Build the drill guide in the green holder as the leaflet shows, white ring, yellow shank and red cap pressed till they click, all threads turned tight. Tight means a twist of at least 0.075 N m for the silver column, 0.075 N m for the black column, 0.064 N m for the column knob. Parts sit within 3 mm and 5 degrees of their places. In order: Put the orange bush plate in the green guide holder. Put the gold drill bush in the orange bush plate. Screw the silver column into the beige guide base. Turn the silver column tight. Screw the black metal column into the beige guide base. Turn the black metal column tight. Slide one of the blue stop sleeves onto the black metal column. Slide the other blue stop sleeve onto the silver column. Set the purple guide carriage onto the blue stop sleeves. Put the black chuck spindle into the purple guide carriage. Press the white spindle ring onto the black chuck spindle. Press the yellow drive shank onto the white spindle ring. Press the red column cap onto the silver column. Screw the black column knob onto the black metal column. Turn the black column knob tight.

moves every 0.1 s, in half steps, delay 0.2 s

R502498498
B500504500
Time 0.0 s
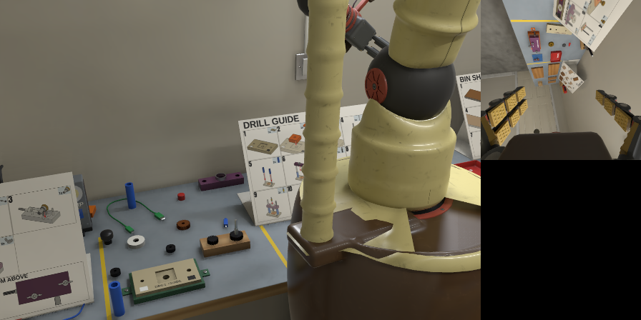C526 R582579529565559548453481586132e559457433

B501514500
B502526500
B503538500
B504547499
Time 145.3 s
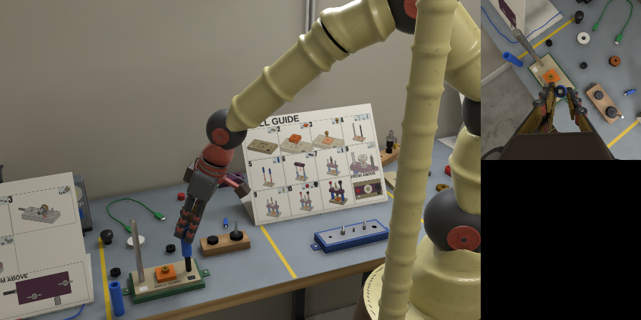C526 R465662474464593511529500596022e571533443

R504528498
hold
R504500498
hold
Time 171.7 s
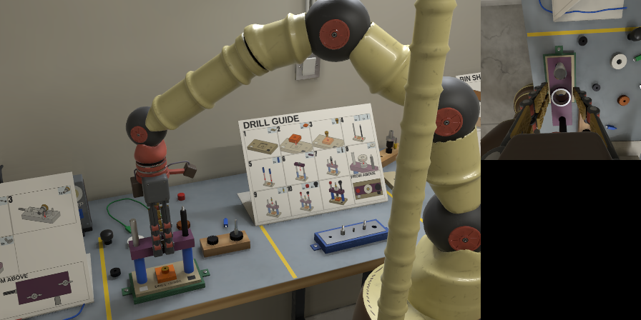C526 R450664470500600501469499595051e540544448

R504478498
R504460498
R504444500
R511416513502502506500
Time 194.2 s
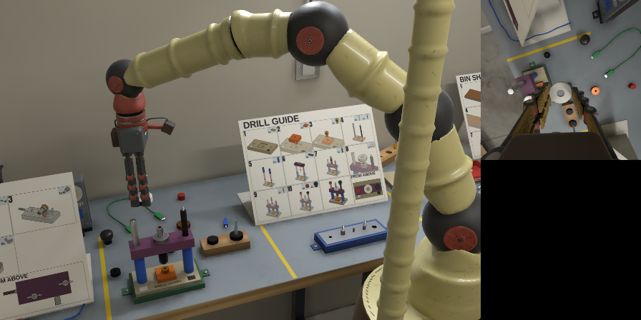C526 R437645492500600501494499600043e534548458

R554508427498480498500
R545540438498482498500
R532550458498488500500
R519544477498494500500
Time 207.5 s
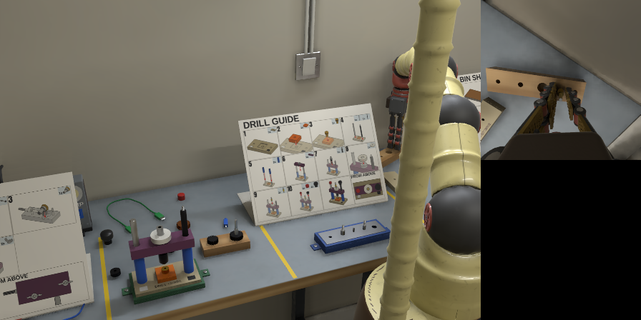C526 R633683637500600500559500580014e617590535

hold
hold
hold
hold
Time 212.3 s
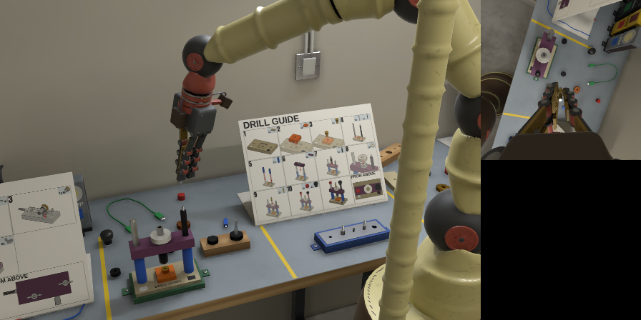C526 R461630486479597511435478573009e573529445

R459550442489488475500
R484544469493494488500
R498530490
R506512498
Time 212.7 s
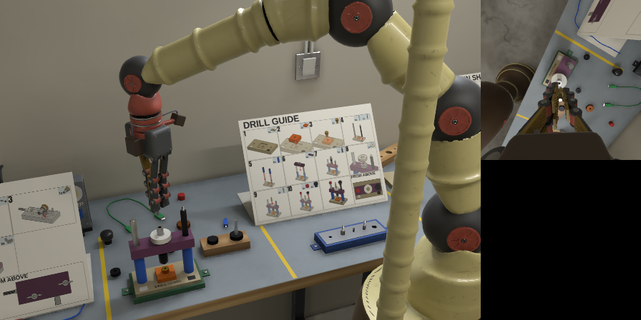C526 R449640471500600501424500565009e549538447

Re478490507
hold
hold
hold
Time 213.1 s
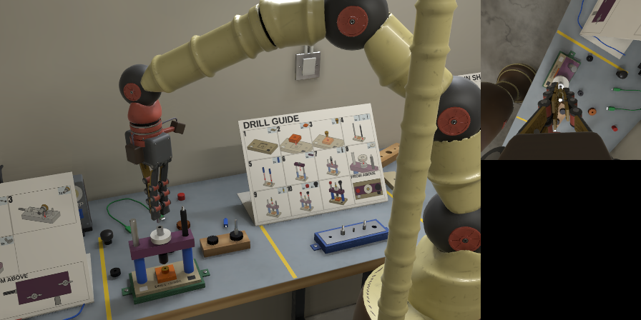C526 R450643470500600500424500565009e547539447

hold
R506498502
hold
R506498500
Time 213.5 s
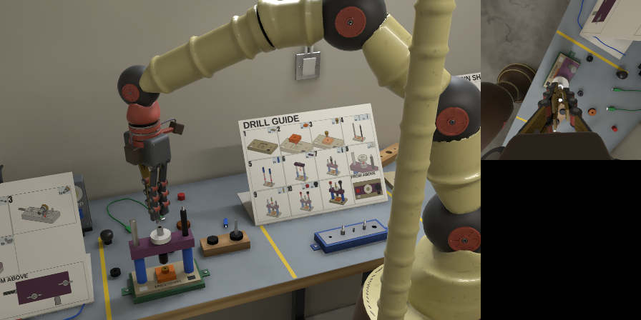C526 R449643470500600500424500565009e546539447

hold
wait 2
R504506498
R504514498
R504512498
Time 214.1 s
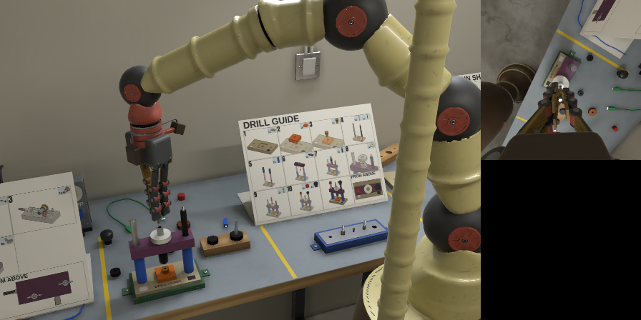C526 R450643471500600500424500565009e546539447

R502504498
R502500498502500500500
hold
R504498498
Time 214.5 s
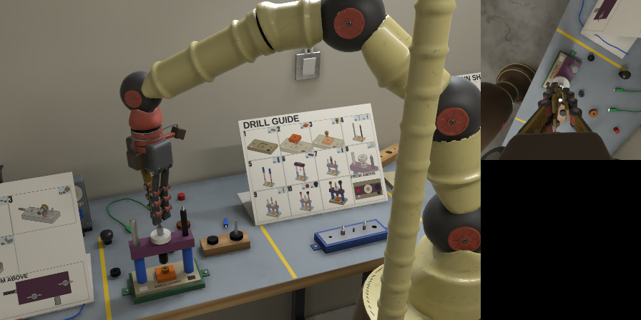C526 R450646471501600500424500565009e546540447

R504500498
hold
R502502498
hold
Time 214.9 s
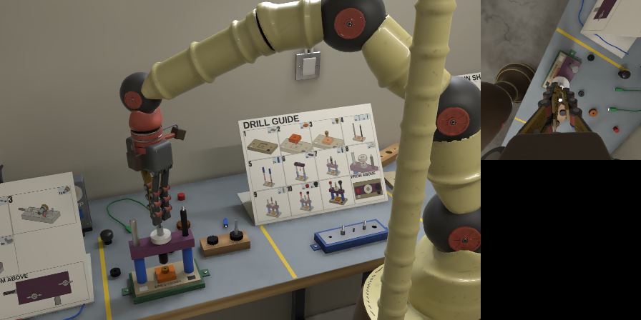C526 R450646471501600501424500565009e546540447

hold
R502498498
R502494498
hold
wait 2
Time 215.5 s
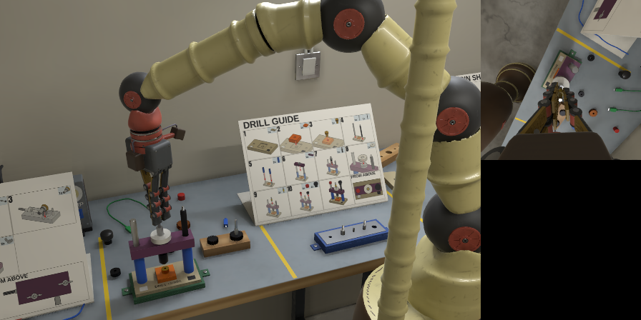C526 R450646471501600501424500565009e545540447

R502498500
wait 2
R502498498
R504500496
hold
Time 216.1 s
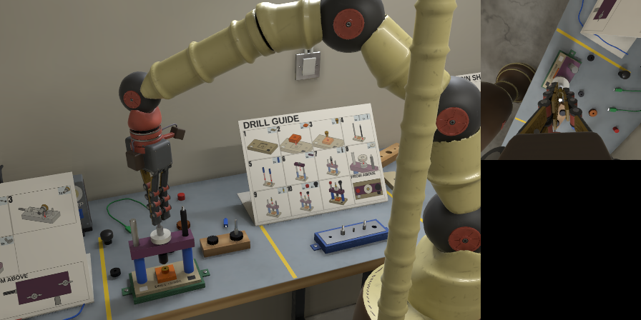C526 R450646471501600501424500565009e545540447

R504500498
hold
hold
R504500500
R502502498
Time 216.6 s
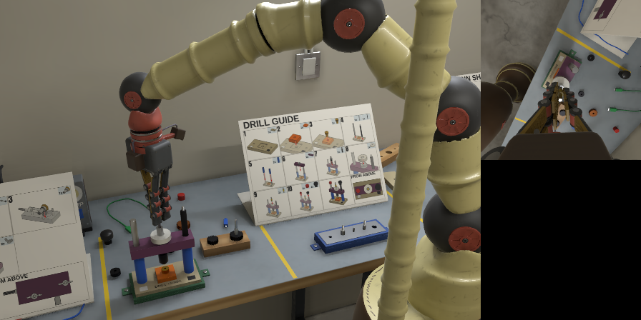C526 R450646471501600501424500565009e545540447

hold
hold
R502498498
R502494498
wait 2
R502496498
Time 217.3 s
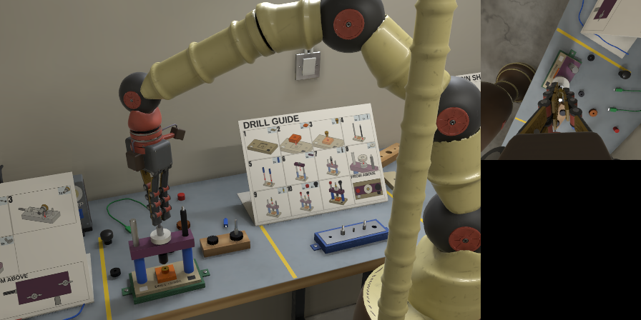C526 R450646471501600501424500565009e545540447

R502498500
R502498498
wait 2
R504500498
hold
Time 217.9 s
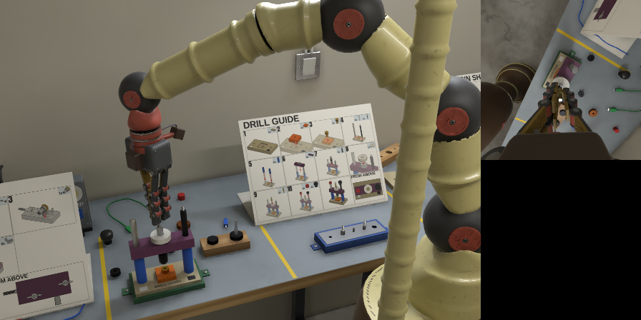C526 R450646470501600501424500565009e545540447

R506500498
hold
R504500500
hold
R502498500
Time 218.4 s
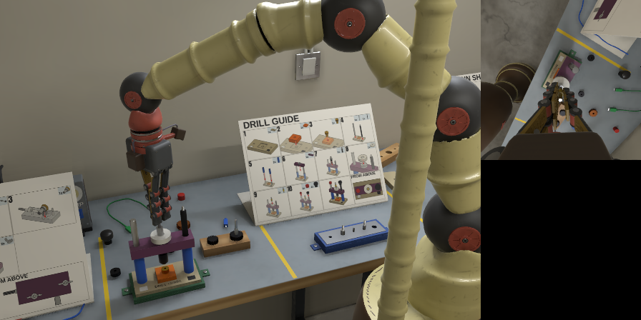C526 R450646471501600501424500565009e546540447

hold
R502500500
hold
R502502498
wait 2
R502498498
R502494498
hold
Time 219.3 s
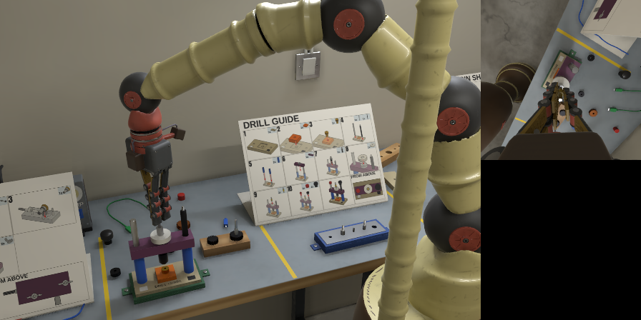C526 R450646471501600501424500565009e545540447

hold
R502498498
hold
R502498496
hold
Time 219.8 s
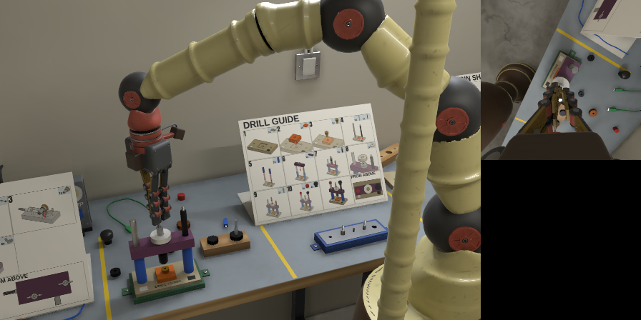C526 R450646471501600501424500565009e545540447

R504498496
R506500498
hold
hold
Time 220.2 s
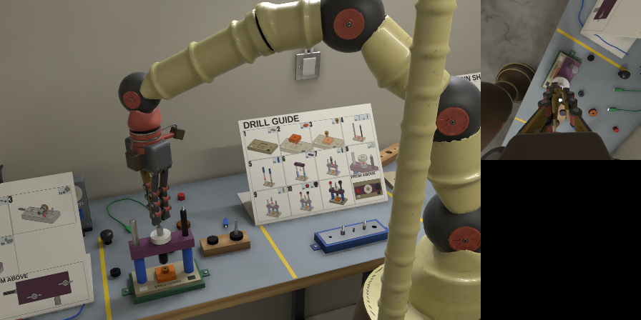C526 R450646470501600501424500565009e545540447

R504498500
hold
R504498502
R502498502
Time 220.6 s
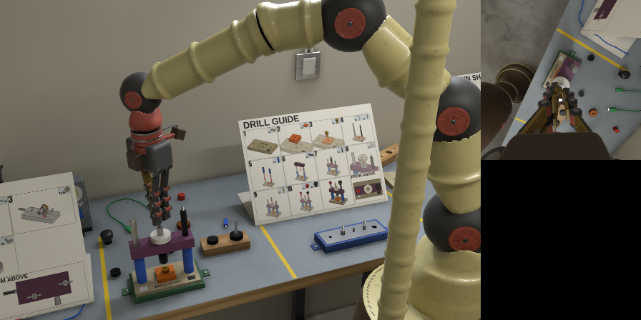C526 R450646470501600501424500565009e546540447

hold
R500498500
hold
R500498498
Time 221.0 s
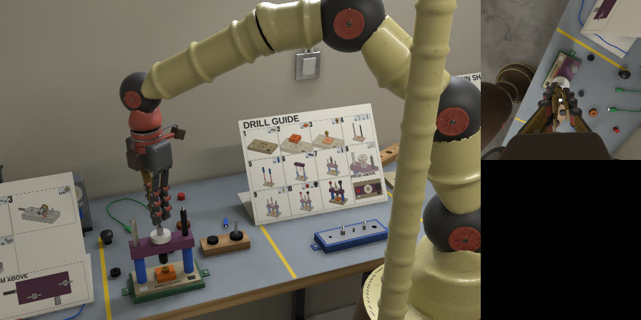C526 R450646471501600501424500565009e545540447

hold
R500498496
R502500496
R504502498
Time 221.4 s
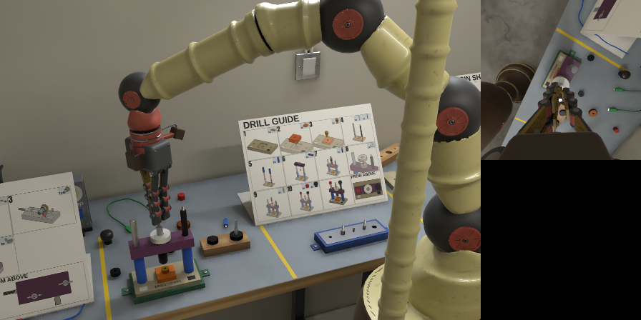C526 R449646471501600501424500565009e545540447

hold
hold
R502494498
R502486498
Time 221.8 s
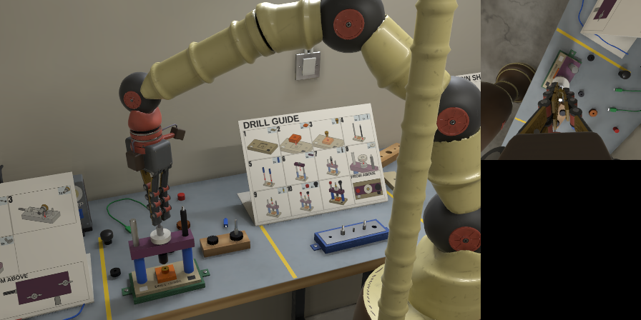C526 R450646471501600501424500565009e545540447

R502480498
R504478498
R506484498
hold
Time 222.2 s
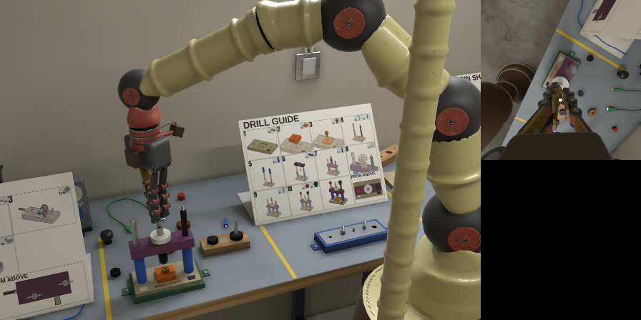C526 R449645471501600501424500565009e546540447

hold
hold
R502506500
R504514500
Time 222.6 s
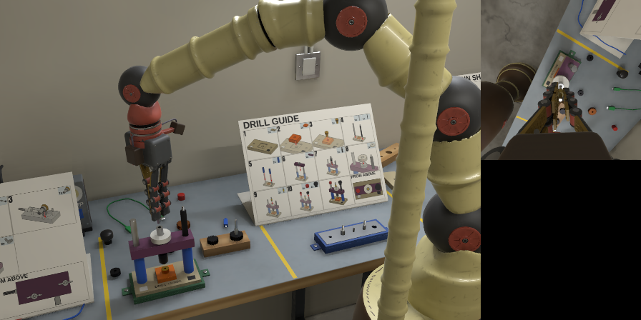C526 R450643471501600501424500565009e546539447

R504514500
hold
R502498498
R504498498
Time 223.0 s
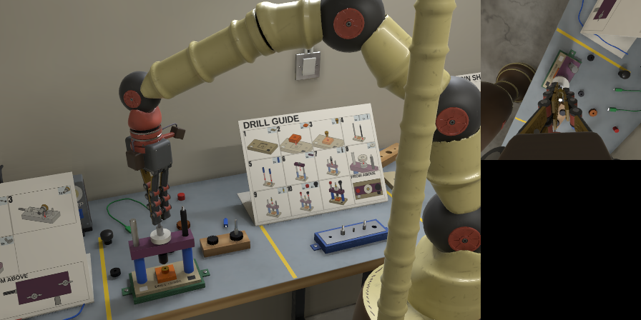C526 R450646471501600501424500565009e546540447

R504500498
hold
R504500498
R502502500
hold
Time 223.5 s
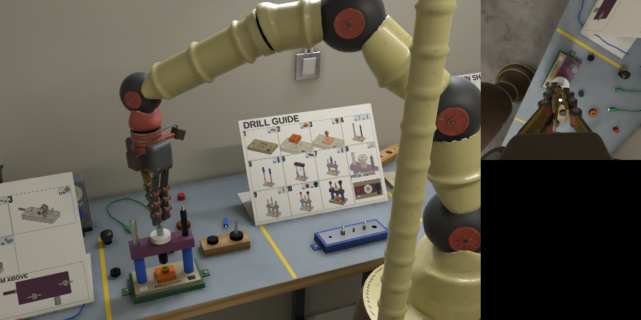C526 R450646471501600501424500565009e546540447

hold
hold
R502498498
R502494498
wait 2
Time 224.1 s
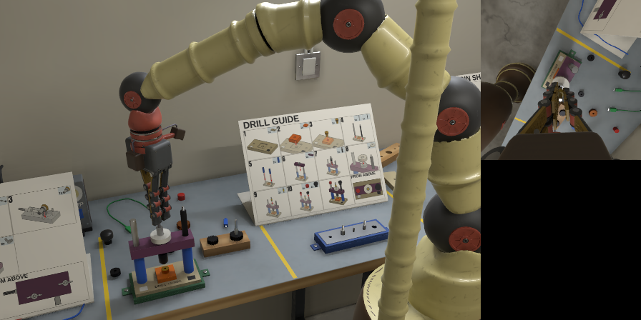C526 R450646471501600501424500565009e545540447

R504496498
R504498498
hold
hold
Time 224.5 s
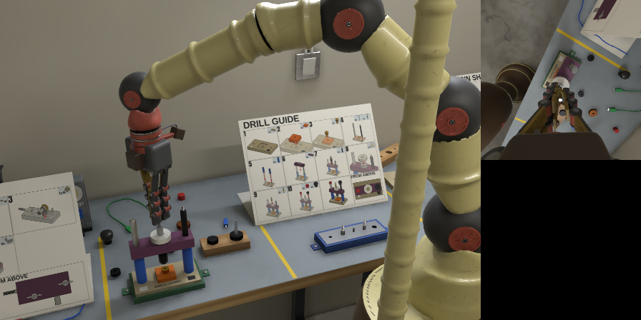C526 R450646471501600501424500565009e545540447

R502498498
hold
hold
R504498498498500502500
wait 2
R502500498
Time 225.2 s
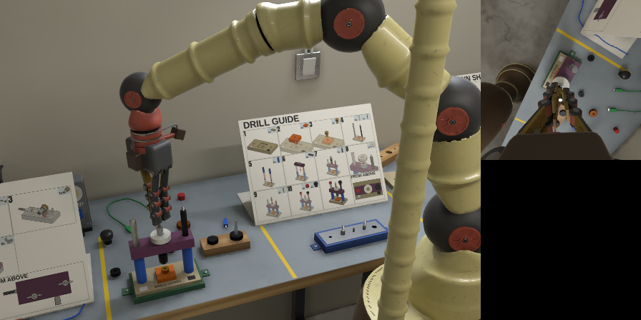C526 R450646471500600500424500565009e546540447

R502502498
hold
hold
R502498498
R502494498
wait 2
R502496498
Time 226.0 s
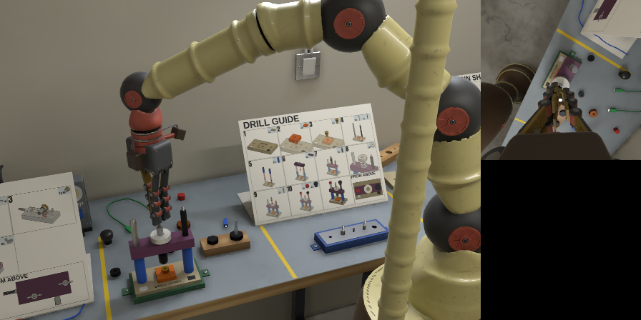C526 R450646471500600500424500565009e546540447

R500498498
hold
R502498496
hold
R504500496
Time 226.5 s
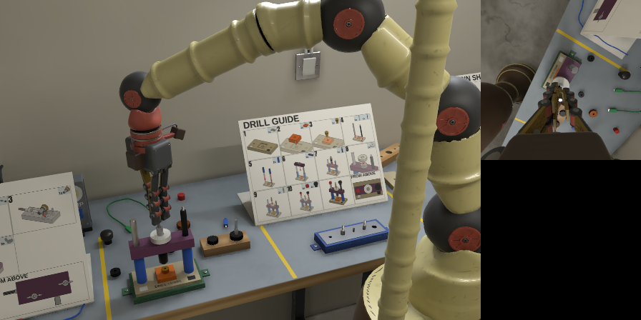C526 R449646471501600500424500565009e545540447

R504500498500500500500
R504500498
hold
R504500500
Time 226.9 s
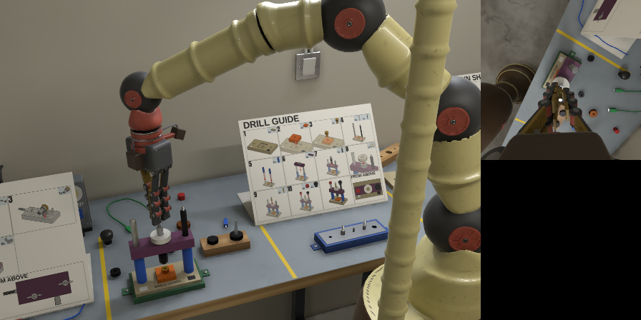C526 R450646470500600500424500565009e546540447

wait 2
R502498500
hold
R502500498
R502502498
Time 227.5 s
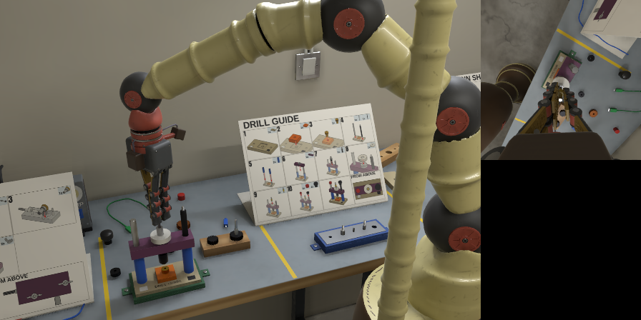C526 R450646471501600500424500565009e545540447

hold
R502502498
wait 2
R502498498
R502494498
hold
